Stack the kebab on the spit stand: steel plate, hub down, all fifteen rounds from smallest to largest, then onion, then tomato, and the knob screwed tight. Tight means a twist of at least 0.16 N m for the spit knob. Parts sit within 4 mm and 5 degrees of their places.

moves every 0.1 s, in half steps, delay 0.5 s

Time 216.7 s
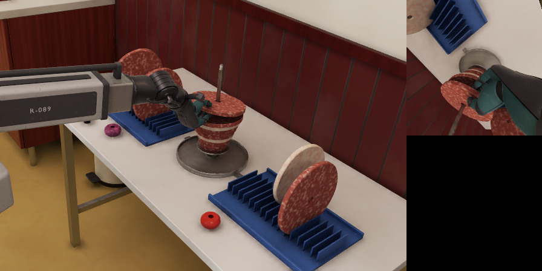C531 R514668567560512579497599487012t514535622i519563622m504562622r487561620l472560608e461632519

R485506481498498499500i501504500m500502500r500501500l500502500
R478500482496494498500i501500500m500498500r500499500
R471488496490480488500i500497500
R465474516482466478500i500497500
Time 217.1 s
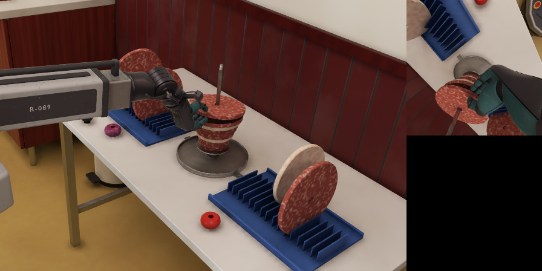C531 R511670563560520577492598481019t514532622i519566622m504567623r487565620l472566608e460630518

R467468535477454470500i500497500
R469468547476452468500i500497500m500499500
R472472555477450466500i500497500
R471472562478450464500
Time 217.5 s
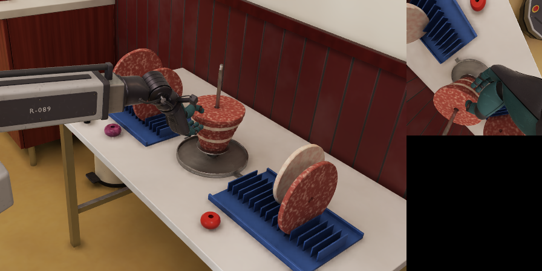C531 R508671559559520578493598480032t515527622i521575623m504572623r487570619l473571608e456631514

R470474563480450461500
R467478564481452461500
R467480566482452460500
R467480570483452458500
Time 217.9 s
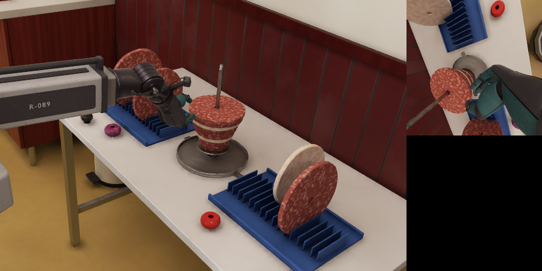C531 R500665565538524589520592467028t515526622i521571623m504569623r488569619l473571608e451627516

R464482571483454458500
R463484573485454459500
R463486573486454457500
R463486573486454457500
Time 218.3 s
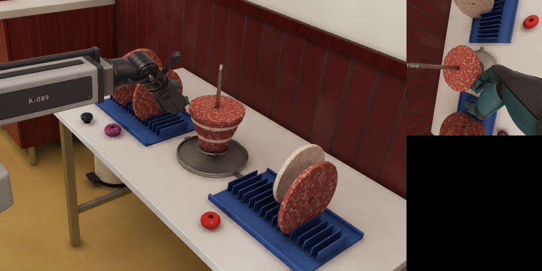C531 R492659578512531594555577467027t515526622i521569623m504569623r488569619l473571608e448624524

R460486574486454457500
R459486576486454457500
R459486576486454457500
R459486576484454456500
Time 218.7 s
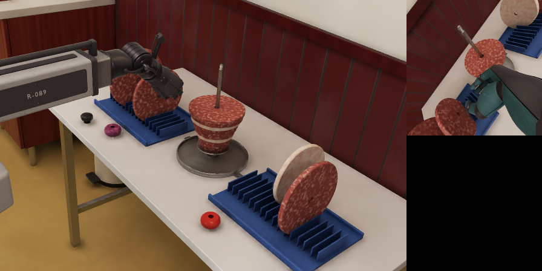C531 R483656593492543590584551483027t515526622i521569623m504569623r488569619l473571608e445623533

R458486578484454456500
R458486578486454457500
R458488575486456457500
R458488575487456455500
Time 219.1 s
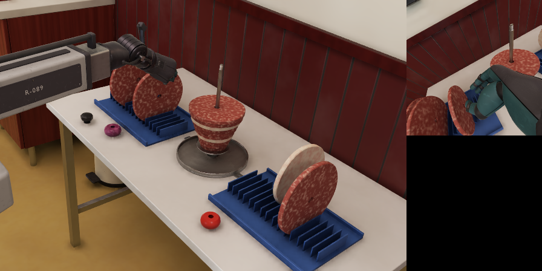C531 R474653608479557580597521510027t515526622i521569623m504569623r488569619l473571608e442622544

R457490577487454455500
R457490577488454458500
R457492577488454458500
R458494575487454455500
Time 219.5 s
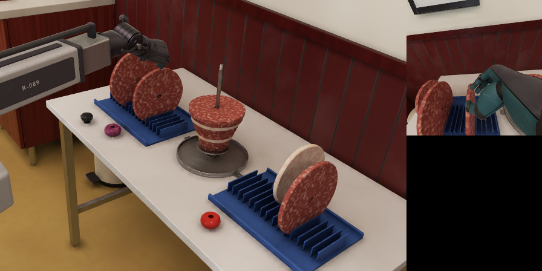C531 R465651624476573564591493542027t515526622i521569623m504569623r488569619l473571608e439619557

R461498572487456455500
R462504570489456456500
R463510569489454456500
R467516564489454456500
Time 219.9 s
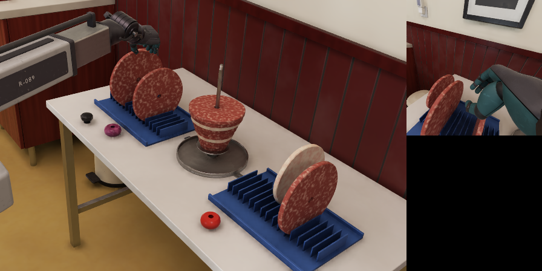C531 R456649639484586549567473569027t515526622i521569623m504569623r488569619l473571608e436617571

R471524562487454455500
R477530558487456455500
R481538555487456455500
R485544551489456456500
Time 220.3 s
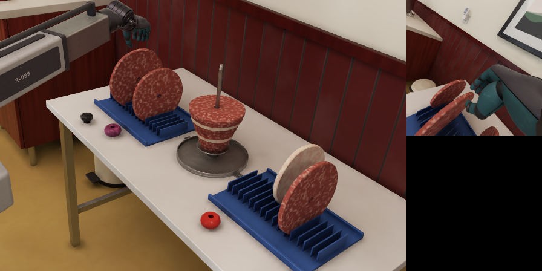C531 R447649654499593537530465589027t515526622i521569623m504569623r488569619l473571608e432614587

R489548548489456456500
R493548541490458459500
R497542532490464466500
R500534522492474476500
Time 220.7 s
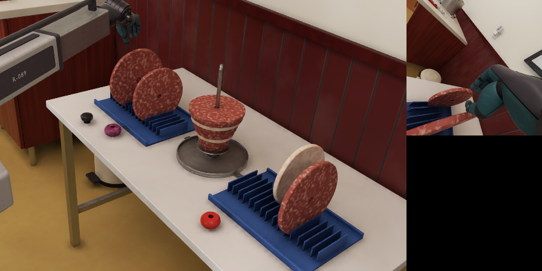C531 R441654667519593531488471595027t515526622i521569623m504569623r488569619l473571608e430616601

R502524514495482484500
R502514510496488489500
R500506504
hold
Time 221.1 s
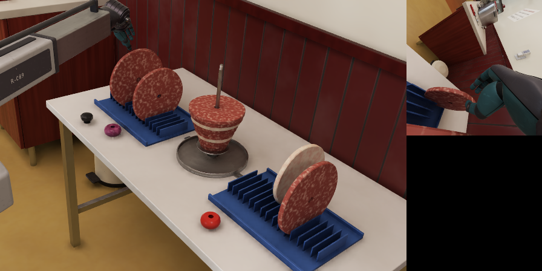C531 R439664677538586533452488587027t515526622i521569623m504569623r488569619l473571608e428622614

hold
hold
R503500499
hold
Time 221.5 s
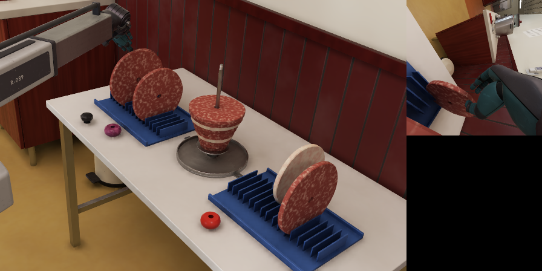C531 R439669681545582535439499580027t515526622i521569623m504569623r488569619l473571608e428625619

R505500498
hold
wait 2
R506516505
R512530511
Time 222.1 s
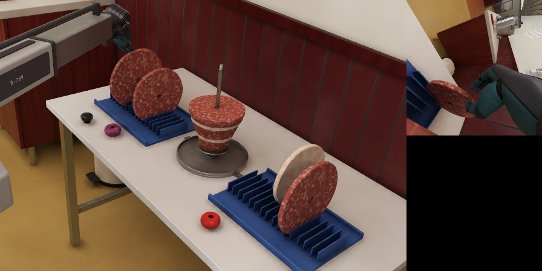C531 R439670681545582535438500579027t515526622i521569623m504569623r488569619l473571608e428625619

R517538515
R520536514
R517528511
R513520509
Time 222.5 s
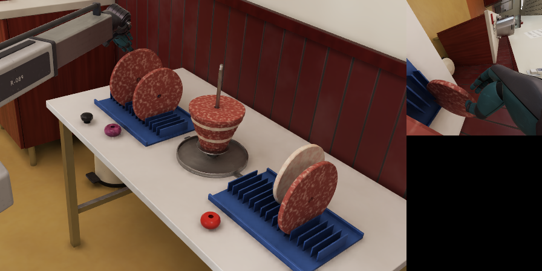C531 R439670681545582535438500579027t515526622i521569623m504569623r488569619l473571608e429626619

R509512505
hold
hold
hold
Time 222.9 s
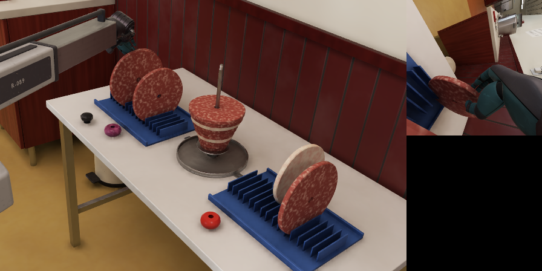C531 R442678684545582535438500579027t515526622i521569623m504569623r488569619l473571608e431632622

hold
hold
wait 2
R500498500t500502500i500499500m500497500r500497500l500501500
Rt500504500i500497500m500496500r500496500l500499500
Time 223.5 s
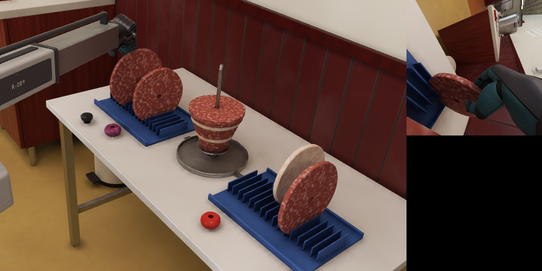C531 R443680685545582535438500579027t515526622i521569623m504569623r488569619l473571608e433634623

Rm500496500r500496500
Rt500504500i500497500m500496500r500496500
R503500499t500503500i500497500m500496500r500496500l500498500
Rt500503500i500497500m500496500r500496500
Rt500503501i500497500m500496501r500495500l500498500
Rt500503500i500496499m500495500r500495500
Rt500504500i500496499m500495500r500495500
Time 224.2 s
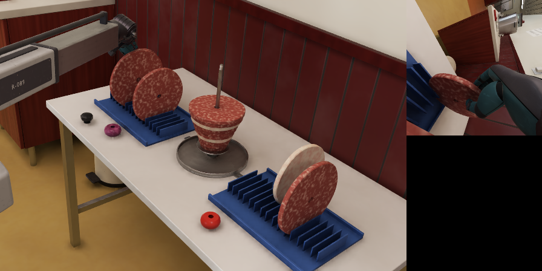C531 R443679685545582535438500579021t515529622i521566623m504565623r488565619l473571608e433634624

Rt500500499m500500499r500499500l500499500
Ri500500501r500501500
hold
hold
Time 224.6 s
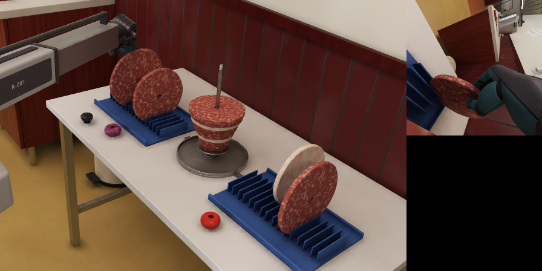C531 R443680685545582535438500579013t515533622i521562623m504560623r488560619l473569608e433634624

Ri500498499l500504500
Ri500496499
Ri500498499l500504500
Rt501508498i500501500m501499499r500498499l500504500
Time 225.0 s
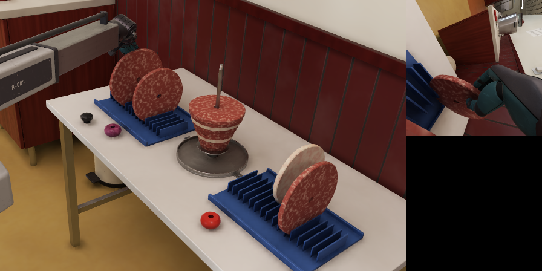C531 R443680685545582535438500579013t515532622i521560622m504560623r487559620l473568608e433634624

Rt503522492i499494498m501495498r500497499
Rt505532484i499485495m501491496r501495498l500501500
Rt505532483i499482494m500489496
Rt504531483m500489495r501494498
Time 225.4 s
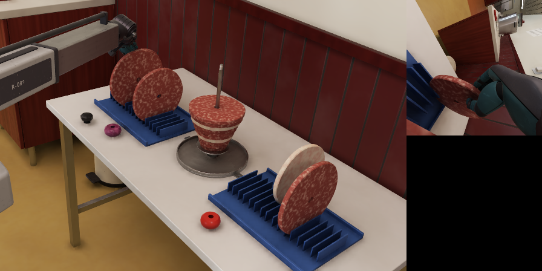C531 R443680685545582535438500579012t515532622i521559622m504560623r487559620l473571608e433634624

hold
hold
R497486496
R491472491
R487458487
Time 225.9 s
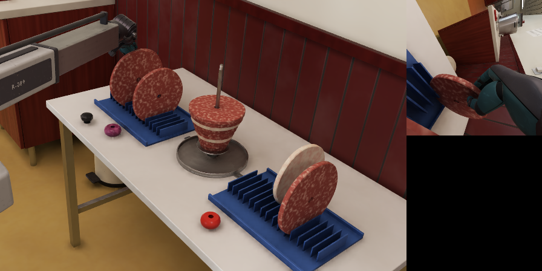C531 R443680685545582535438500579008t515536621i520560622m504559622r488559619l473574608e433634624

R483448485501500498500
R483436485
R483422485500500496500
R493406487499500488500i500481493
R502394492499498484500
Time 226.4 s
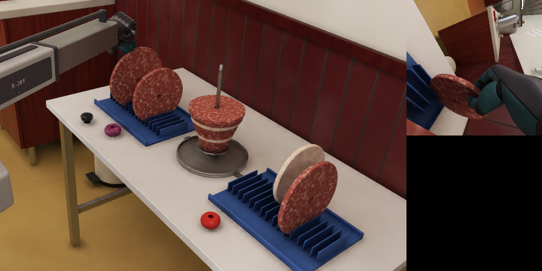C531 R442677684545582535438500579008t515536621i520560622m504559622r488559619l473573608e432632623

R513390496497498480500t501529484i500480493
R521390497495498475500
R528392494492500471500
R532394485490500470500
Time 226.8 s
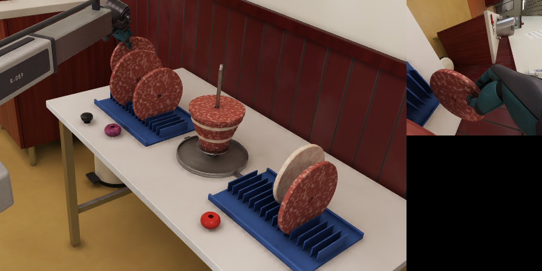C531 R439665682546581535438501578008t517537621i520560622m504559622r488557619l473573608e428621620

R538398474485500468500
R545408464481500463500
R552424450474502462500
R558444435470504462500t499530484r500497499
